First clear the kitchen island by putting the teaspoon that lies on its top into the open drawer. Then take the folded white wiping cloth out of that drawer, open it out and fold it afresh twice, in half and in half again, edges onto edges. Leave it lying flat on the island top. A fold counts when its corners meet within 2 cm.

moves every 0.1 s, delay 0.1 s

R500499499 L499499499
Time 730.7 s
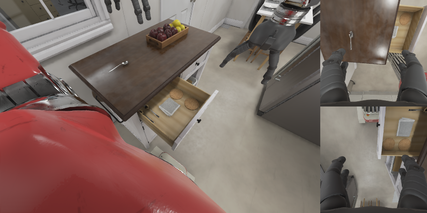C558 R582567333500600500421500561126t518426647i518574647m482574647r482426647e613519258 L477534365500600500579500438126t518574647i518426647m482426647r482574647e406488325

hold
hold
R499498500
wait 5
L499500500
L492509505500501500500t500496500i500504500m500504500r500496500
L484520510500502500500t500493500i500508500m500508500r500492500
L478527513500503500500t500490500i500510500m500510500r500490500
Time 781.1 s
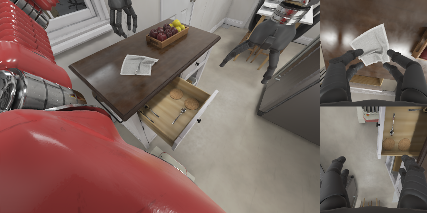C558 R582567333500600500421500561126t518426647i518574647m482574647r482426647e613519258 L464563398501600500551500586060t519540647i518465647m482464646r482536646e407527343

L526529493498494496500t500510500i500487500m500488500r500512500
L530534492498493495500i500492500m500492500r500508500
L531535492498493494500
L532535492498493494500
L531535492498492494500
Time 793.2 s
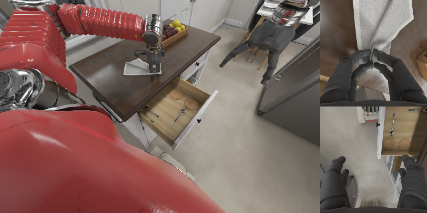C558 R582567333500600500421500561126t518426647i518574647m482574647r482426647e613520258 L496600379498593537494463593001t518504647i518487646m482491646r482507647e416534350

Lt501511500i500494501m500491501r500510500
Lt500504501i500496501m500495501r500506501
Li500499500m500499500r500501500
L499499499t500499499i500503499m500502499r500498499
Lt500493498i500511497m500510497r500490497
L499498499499500500500t500490496i500516494m500516494r500485494
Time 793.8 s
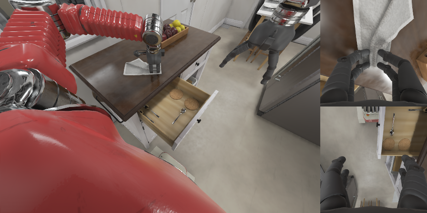C558 R582567333500600500421500561126t518426647i518574647m482574647r482426647e613520258 L496600379498593537494463593017t518517647i518484647m482484646r482516646e416534350

L500490500494500500500i500512495m500513495
L499481500488500499500t500497499i500505498m500505498r500495498
L497478500486501499500t500502500i500499500m500499500r500501500
L492476502487504500500t500511502i500488502m500489502r500511502
L482473507490509501500t500516502i500480503m500481503r500518503
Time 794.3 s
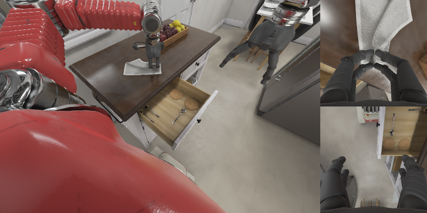C558 R582567333500600500421500561126t518426647i518574647m482574647r482426647e613520258 L495594379499597523494477597002t518511644i518493644m482492644r482509644e416532349

L472470511493514501500t500514502r500517503
L465467514494517501500i500489501
L462465516494519501500
L463465516494520501500m500498500
L464465516494519502500
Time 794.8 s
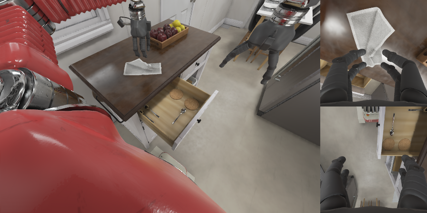C558 R582567333500600500421500561126t518426647i518574647m482574647r482426647e613520258 L480578385501600508521492598038t518528647i518473647m482474647r482527647e407530344

L470473512495515502500
L478479509497512501500
L489489504
L496496500
L499498499500500501500
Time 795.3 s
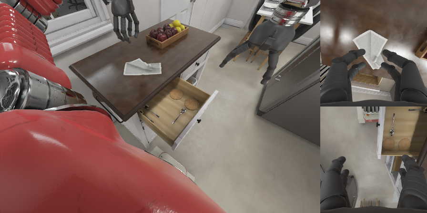C558 R582567333500600500421500561126t518426647i518574647m482574647r482426647e613520258 L467565391501600500544499590039t518528647i518473647m482473647r482527647e404529342

hold
hold
L501513504498505498500e500499499
L503527508496510495500
L504537512494513493500
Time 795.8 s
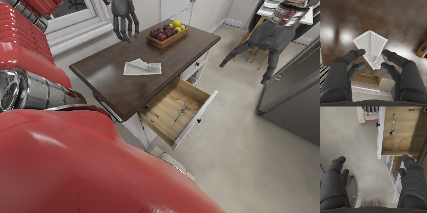C558 R582567333500600500421500561126t518426647i518574647m482574647r482426647e613520258 L467567392501600499547501588039t518528647i518473647m482473647r482527647e405529342

L505543513493515492500
L505544513494516492500
L504541512495515493500
L503533509496512494500
L502522505497507496500
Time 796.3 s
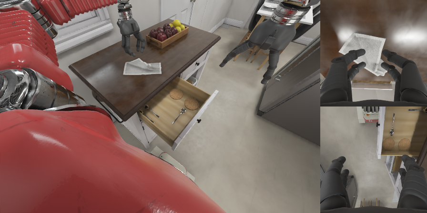C558 R582567333500600500421500561126t518426647i518574647m482574647r482426647e613519258 L470590398512598484570503571039t518528647i518473647m482473647r482527647e409533345

L501515502499503498500
L500511500
L499510499
L499509499
L500505499
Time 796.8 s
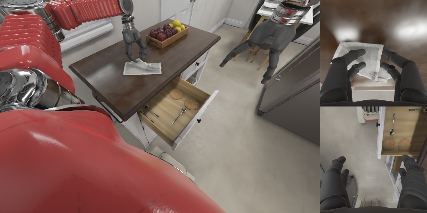C558 R582567333500600500421500561126t518426647i518574647m482574647r482426647e613519258 L470600400515597481575502566039t518528647i518473647m482473647r482527647e411536347

hold
L499501499
hold
Lt500498500i500501500m500502500r500498500
Lt500495500i500505500m500505500r500494500
hold
Lt500495500m500505500r500494500
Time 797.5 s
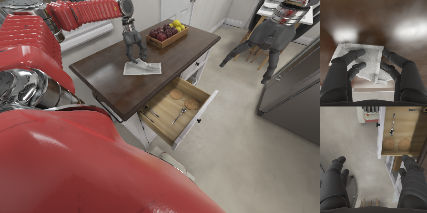C558 R582567333500600500421500561126t518426647i518574647m482574647r482426647e613520258 L470601400515597482575501566037t518526647i518473646m482474647r482525647e411536347

Lt500495500i500505500m500505500r500494500
Lt500495500m500505500r500494500
Lt500495500i500504500m500505500r500494500
Lt500494500i500504500m500505500r500494500
Lt500494500i500504500m500505500r500494500
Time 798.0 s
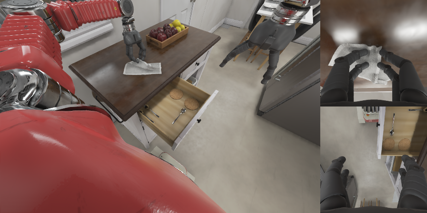C558 R582567333500600500421500561126t518426647i518574647m482574647r482426647e613520258 L471601400515597482575501566025t518520647i518480646m482482647r482516647e411536347

Lt500494500i500504501m500505500r500494500
Lt500494500i500504501m500505500r500494500
Lt500494500i500505500m500505500r500494500
Lt500494500i500506500m500505500r500494500
Lt500494500i500506500m500505500r500494500
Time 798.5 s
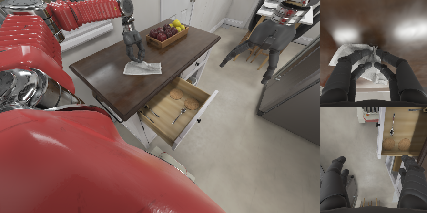C558 R582567333500600500421500561126t518426647i518574647m482574647r482426647e613520258 L470601400515597482575501566011t518512647i518485647m482489647r482508647e411536347

Lt500494500i500505500m500505500r500494500
Lt501494500i500506500m500506500r500495499
Lt501493499i500506499m500507499
Lt500496498i500504499m500505498r500494498
Lt500485493i500520491m500520490r500479489
